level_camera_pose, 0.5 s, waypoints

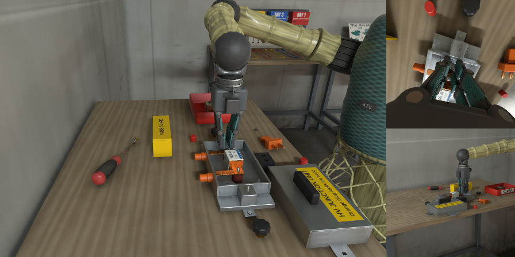R 93 350 654, 1 100 2, 99 -1 12, 13. Base. Camera 409, 1 44 90, 100 -2 0
R523587413501600502599499512013 B500500500

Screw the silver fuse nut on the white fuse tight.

R524588415501600500599499512012 B500500504
